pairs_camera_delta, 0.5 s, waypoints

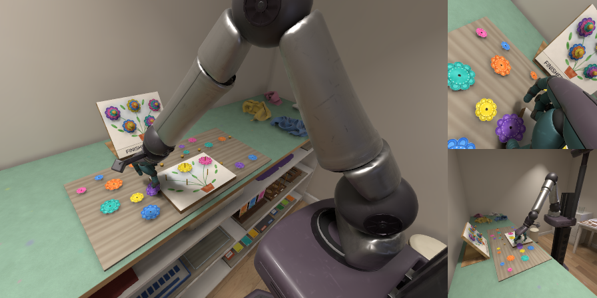R -251 100 658, -2 79 61, -75 -42 52, 42, tips 15 8 117, 15 86 119, 6 44 74, -10 40 66, -21 39 59. Base. Camera 542, 9 -83 -56

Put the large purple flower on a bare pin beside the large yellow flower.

position x=-2 y=+20 z=+13 rotation rx=+20.5 ry=+13.1 rz=-16.3 grip=+1 thumb thumb_x=+0 thumb_y=+0 thumb_z=+0 index index_x=+0 index_y=+0 index_z=+0 middle middle_x=+0 middle_y=+0 middle_z=+0 ring ring_x=+0 ring_y=+0 ring_z=+0 little little_x=+0 little_y=+0 little_z=+0 | base forward=+0 left=+0 turn_left=+0.0
